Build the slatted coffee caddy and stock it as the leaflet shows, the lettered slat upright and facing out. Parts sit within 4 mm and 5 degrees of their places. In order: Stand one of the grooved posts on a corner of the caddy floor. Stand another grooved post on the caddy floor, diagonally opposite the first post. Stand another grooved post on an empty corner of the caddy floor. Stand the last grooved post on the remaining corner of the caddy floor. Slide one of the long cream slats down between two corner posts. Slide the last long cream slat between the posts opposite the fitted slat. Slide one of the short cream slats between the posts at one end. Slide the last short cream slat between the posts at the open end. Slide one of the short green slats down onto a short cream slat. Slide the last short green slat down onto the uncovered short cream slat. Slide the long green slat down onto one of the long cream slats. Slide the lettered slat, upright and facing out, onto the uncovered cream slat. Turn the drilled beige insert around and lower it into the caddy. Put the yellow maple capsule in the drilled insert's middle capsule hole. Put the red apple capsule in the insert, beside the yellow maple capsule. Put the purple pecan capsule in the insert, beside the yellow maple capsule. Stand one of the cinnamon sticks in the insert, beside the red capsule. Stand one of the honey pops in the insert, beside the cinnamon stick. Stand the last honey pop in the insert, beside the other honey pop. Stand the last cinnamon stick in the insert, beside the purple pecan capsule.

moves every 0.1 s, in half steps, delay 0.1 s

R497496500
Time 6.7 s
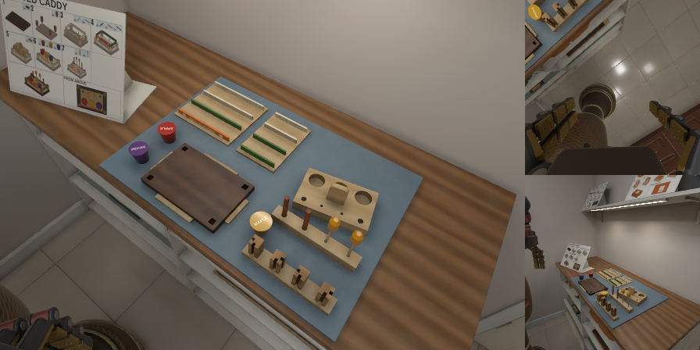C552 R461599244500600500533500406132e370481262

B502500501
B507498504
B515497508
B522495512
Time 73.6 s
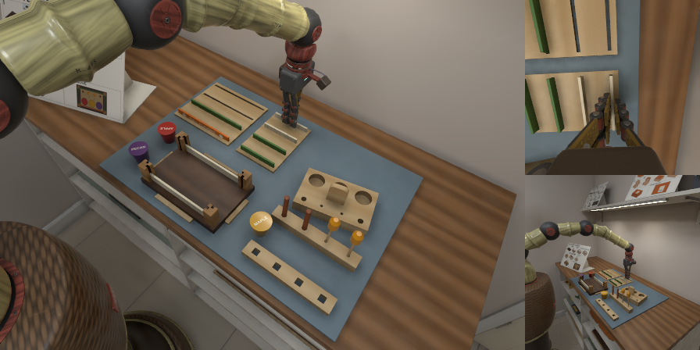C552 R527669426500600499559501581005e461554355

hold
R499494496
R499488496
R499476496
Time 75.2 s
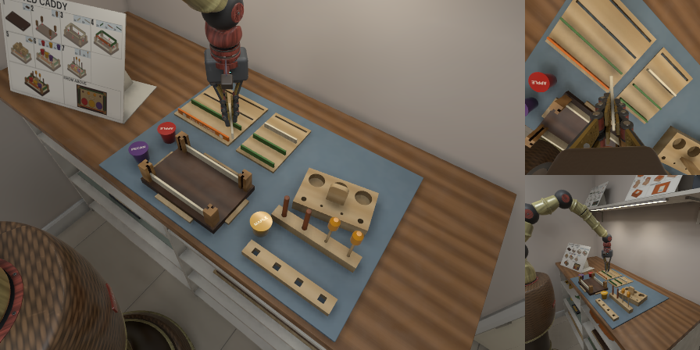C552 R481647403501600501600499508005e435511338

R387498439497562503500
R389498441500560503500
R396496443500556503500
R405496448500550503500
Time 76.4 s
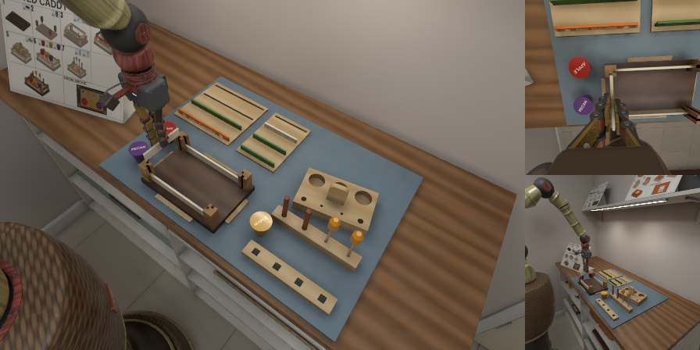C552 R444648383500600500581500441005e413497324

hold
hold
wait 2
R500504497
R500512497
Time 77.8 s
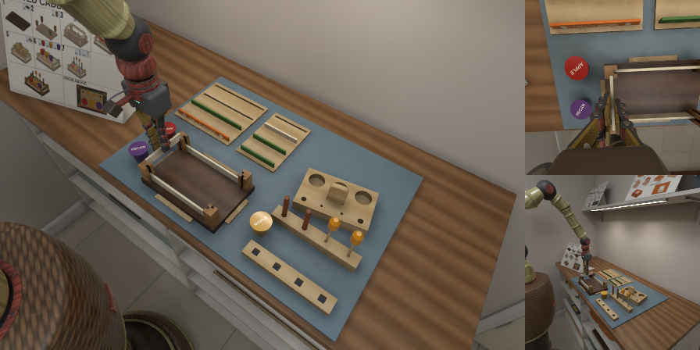C552 R444653383500600500581500441005e415499326

R499506499
R499520499
R499536499
R500544497
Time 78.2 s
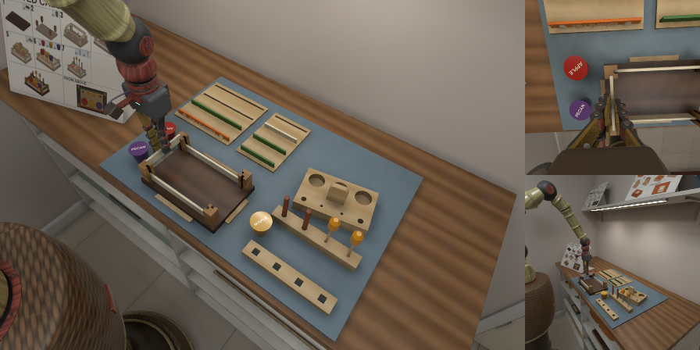C552 R444655383500600500581500441005e415501328

R499538496
R499524496
R500508497
R499500496
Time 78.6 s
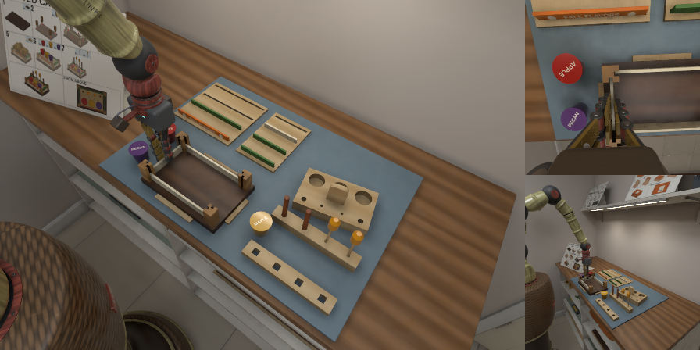C552 R444663383500600499581500441005e418505333

hold
hold
R497500497500500500512
hold
hold
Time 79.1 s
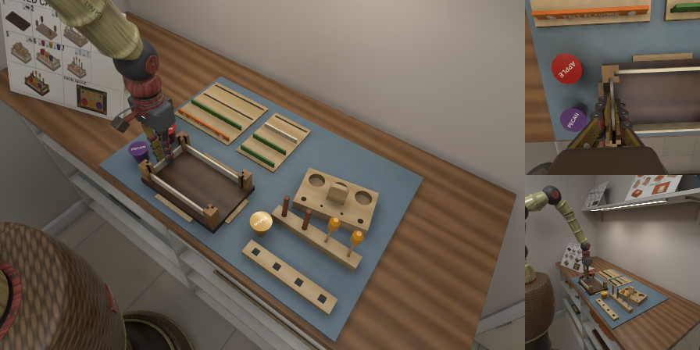C552 R444664383500600499581500441005e418505333

hold
hold
R500496497
hold
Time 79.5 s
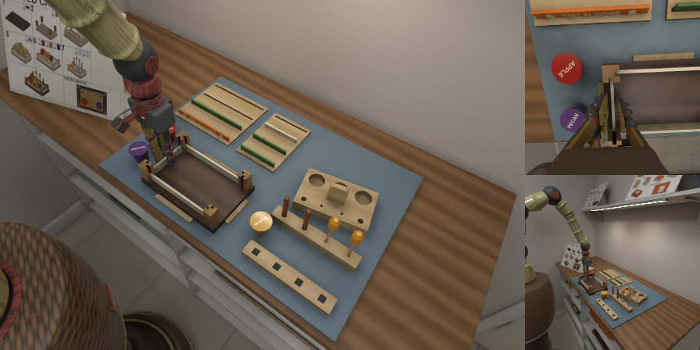C552 R443664383500600499581500441018e418506333

hold
R500492497
R500484497
R499466499
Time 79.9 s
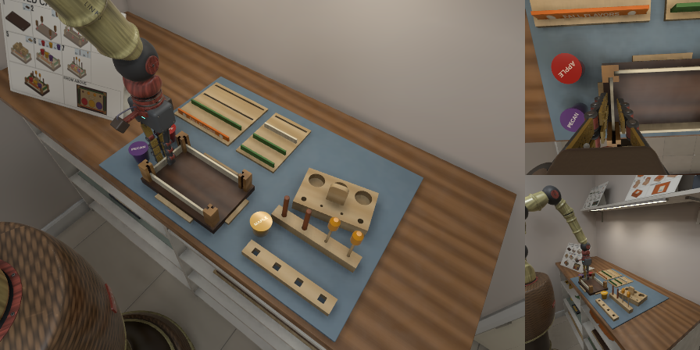C552 R444663383500600499581500441018e418505333

R500440497
R508430501500494500500
R520436504500486500500
R542456517500476500500
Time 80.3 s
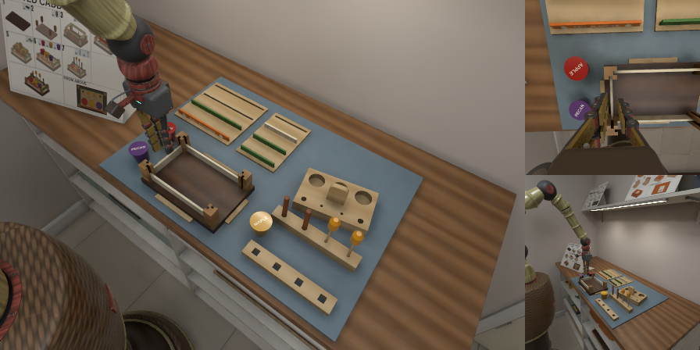C552 R445652383500600500583500444018e415500327

R566478527499462501500
R586494533499450501500
R595500538500442500500
R598496538501440499503
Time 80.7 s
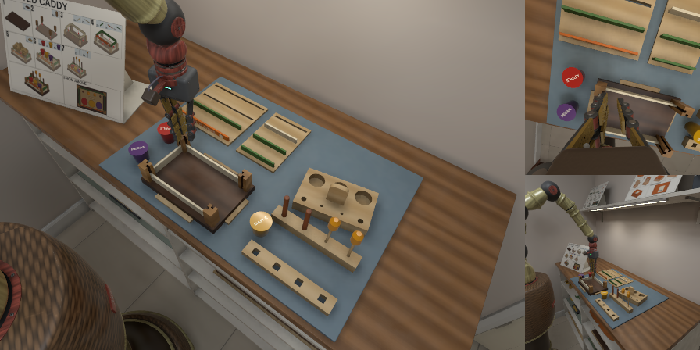C552 R460648390499600499596501472018e421501328

R597494537501440499503
R598494538501440499503
R598498538502438496503
R600498540502438496500
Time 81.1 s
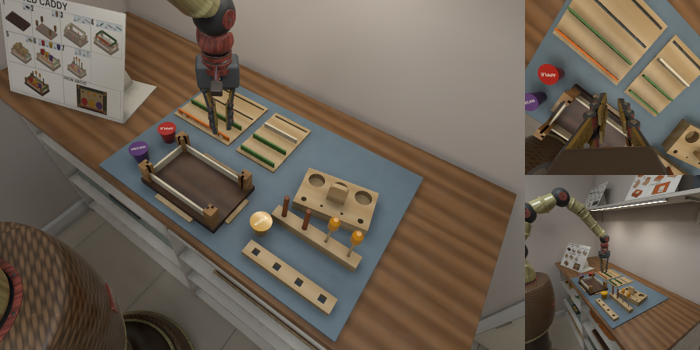C552 R482648399498600499599502517021e433508335

R600498540501440499500
R598504538501440499500
R597518537501440499500
R586532533503446497500
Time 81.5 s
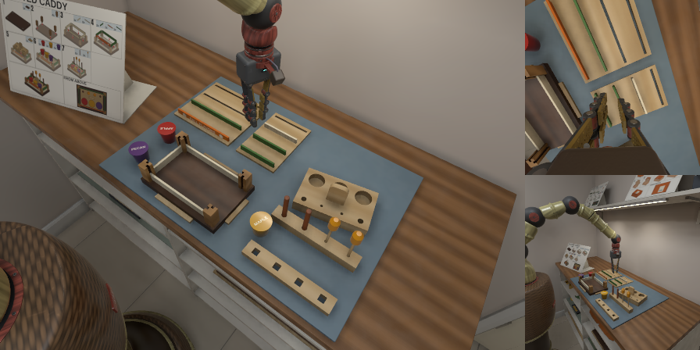C552 R504649408499600499581502559021e445519341

R571544528503456497500
R548540518502470496500
R526524509502482496500
R508508503
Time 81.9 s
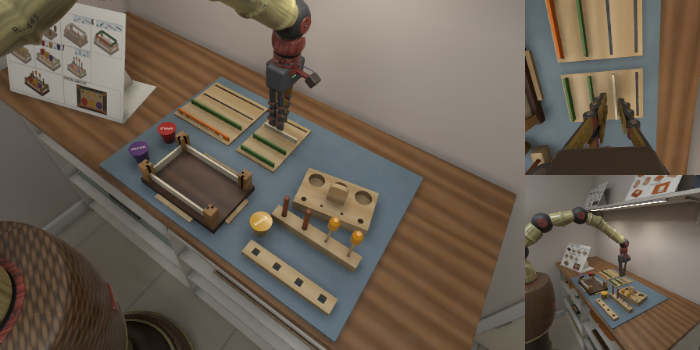C552 R518658414499600499561501580021e455534347

R500500497501498499500
R497498497
hold
hold
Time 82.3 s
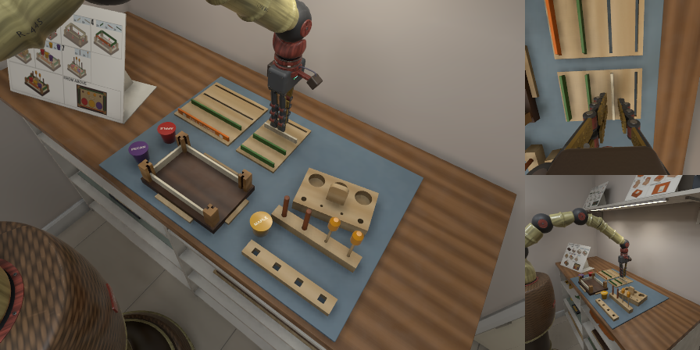C552 R519659414500600500559501581021e456536348

hold
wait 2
R499496499
R499496499
hold
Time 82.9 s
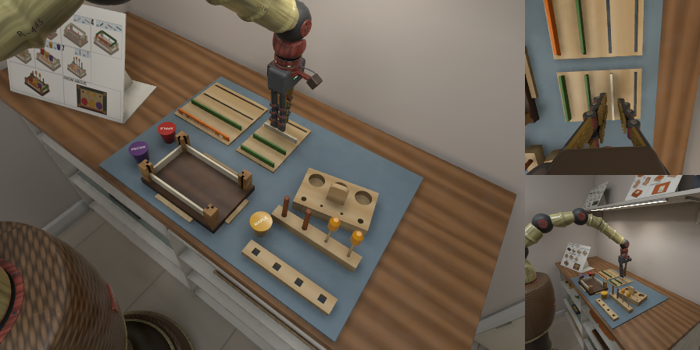C552 R519659415500600500559500581021e456536348

hold
R499502496
R499512496
R499528496
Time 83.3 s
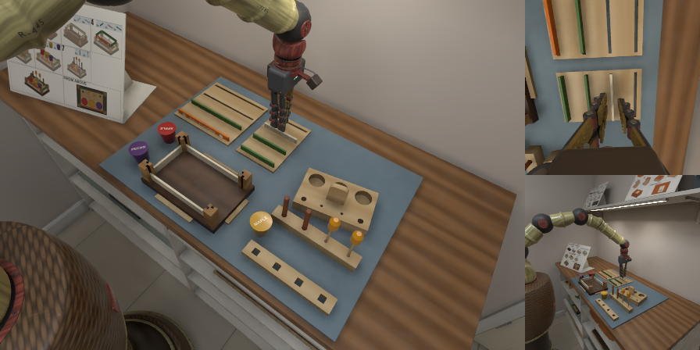C552 R519660415500600500559500581021e456536348

R499538496
R499534496
R499520499501500499479
R499504499
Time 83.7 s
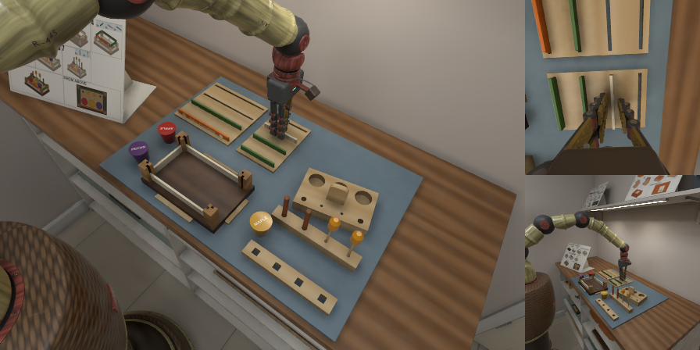C552 R519668415500600500559501581021e457541349

hold
hold
hold
hold
